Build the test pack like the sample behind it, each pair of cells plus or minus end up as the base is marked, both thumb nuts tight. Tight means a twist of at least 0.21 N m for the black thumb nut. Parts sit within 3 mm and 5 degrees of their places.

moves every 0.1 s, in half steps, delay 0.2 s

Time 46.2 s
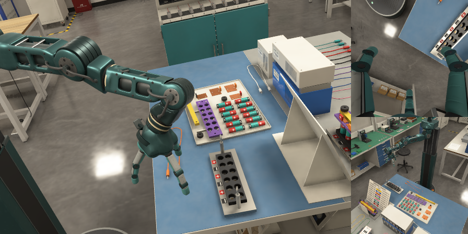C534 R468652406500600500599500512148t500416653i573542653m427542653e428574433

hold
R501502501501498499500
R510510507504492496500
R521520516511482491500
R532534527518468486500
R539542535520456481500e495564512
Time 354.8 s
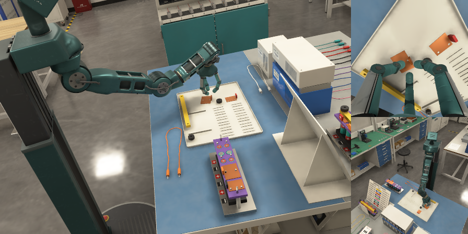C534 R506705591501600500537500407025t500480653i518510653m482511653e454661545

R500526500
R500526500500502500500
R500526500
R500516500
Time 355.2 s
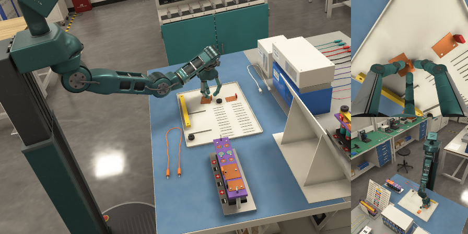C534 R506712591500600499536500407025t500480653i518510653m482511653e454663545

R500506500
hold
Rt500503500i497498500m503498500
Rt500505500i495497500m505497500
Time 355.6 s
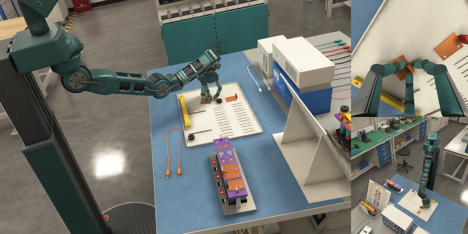C534 R506714591500600500536500407025t500480653i518510653m482511653e453663545

Rt500505500i495497500m505497500
Rt500505500i495497500m505497500
Rt500505500i495497500m505497500
Rt500505500i495497500m505497500
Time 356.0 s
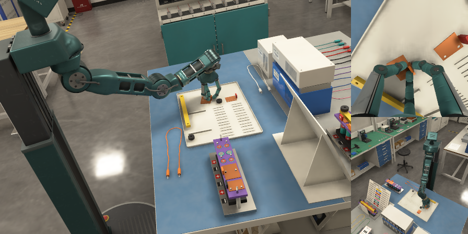C534 R506714591500600500536500407013t500485653i513507653m487508653e453663545

Rt500501500i497498499m502499499
Rt500505497i491495494m508496495
Rt500510494i485491490m513492491
Rt500513493i481489488m516491490
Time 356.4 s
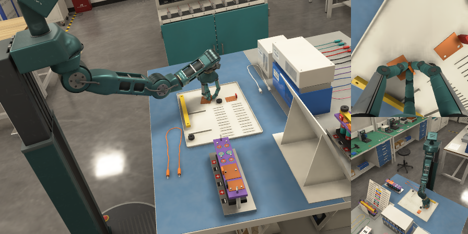C534 R506714591500600500536500407008t500488653i511507654m490506653e453663545

Ri482490489m514492491
Rt500509495
hold
hold
R500484500
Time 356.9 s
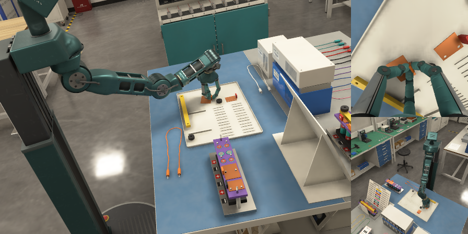C534 R506714591500600500536500407003t500492651i511507653m493504651e453663545

R501468499
R512454492501494493500
R529450483499488483500
R547454472496480472500
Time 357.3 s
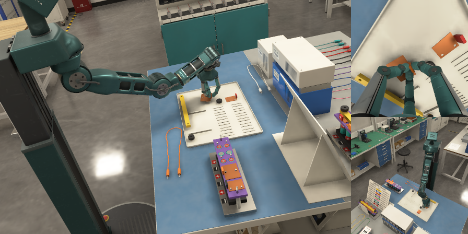C534 R507708590502600500537499407003t500492651i511507653m493504651e454662545

R562464464494472465500
R569470460494468459500
R570470458492466458500
R566470460489466458500
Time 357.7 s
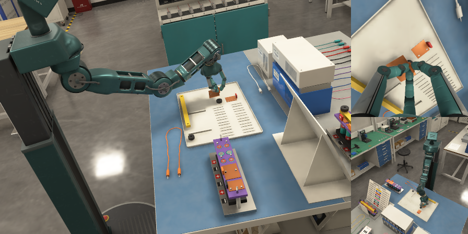C534 R519700584526597499552486416003t500492651i511507653m493504651e456661543

R565470461488464460500
R559470462487462461500
R556468462485462463500
R553466462483462463500
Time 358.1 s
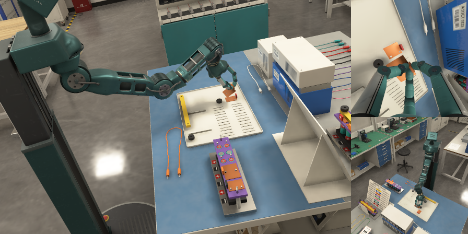C534 R534694575553585503564463433003t500492651i511507653m493504651e457661539

R549466464481462464500
R542466462479462467500
R538468464477460469500
R532468464476460470500
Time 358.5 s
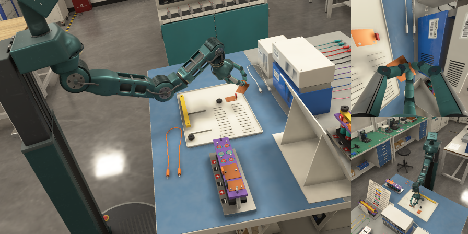C534 R545686568571570510567438458003t500492651i511507653m493504651e458662535

R528470463476460473500
R522472463475460474500
R518474462472460475500
R512478463469458477500
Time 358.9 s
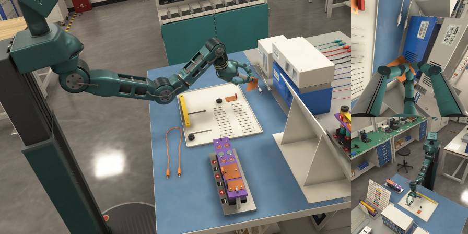C534 R551679560579557522560421490003t500492651i512507653m493504651e459663531

R508480461469458480500
R505484459469460483500
R499488456467460486500
R495494455465460488500
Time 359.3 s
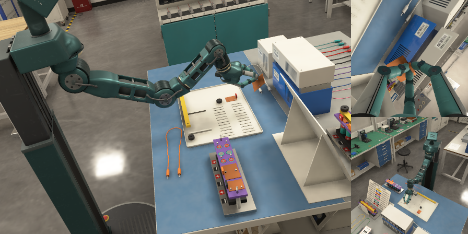C534 R553675552579551534546414524003t500492650i512507653m493504651e460664526

R492496452464460489500
R487500448464462492500
R483500450467464495500
R488502468479478497500
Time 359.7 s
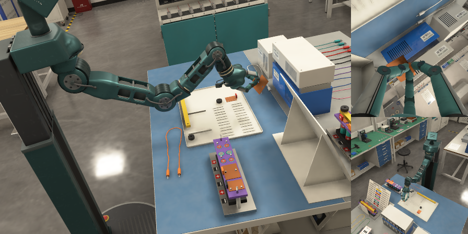C534 R551674542572555543527422556003t500492650i512507653m493504651e460665521

R497500489
R500500500
R500500500500500500500
R500498500
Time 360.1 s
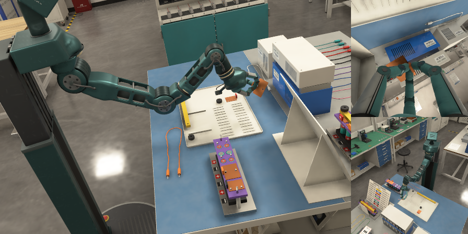C534 R550675538568559544520427566003t500492650i512507653m493504651e460665519

hold
hold
hold
R489502476486484501500
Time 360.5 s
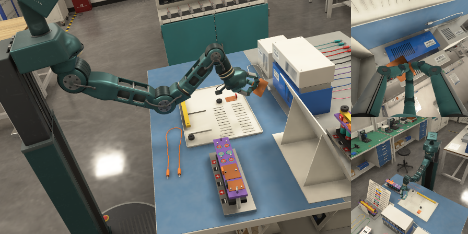C534 R550675538568559544520427566003t500492650i512507653m493504651e460665519

R479506449470470500500
R472510432463464502500
R470510429463464505500
R465512428465464506500
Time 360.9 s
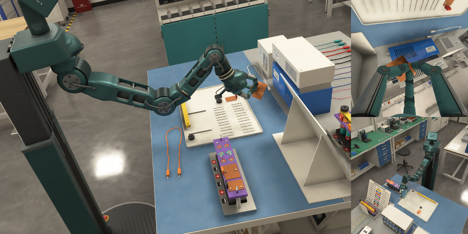C534 R546676529560567545508440579003t500492650i512507653m493504651e460666515

R464512427465464509500
R461512424465466512500
R458512421465468512500
R453514417467468513500
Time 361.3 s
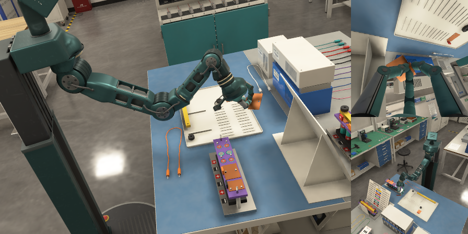C534 R538679514544581540489461591003t500492650i512507653m493504651e459667509

R450512415467468516500
R448508415468470517500
R448510415468470520500
R445510412470472521500
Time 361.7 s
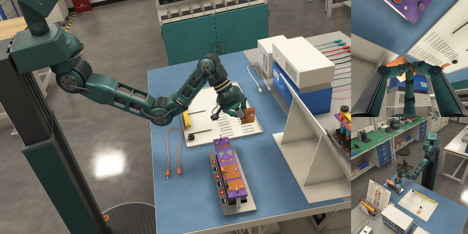C534 R527682496527592527470481594003t500492650i512507653m493504651e457669503

R442508412473472521500
R442508415474474523500
R444508419477476522500
R451510432480480519500
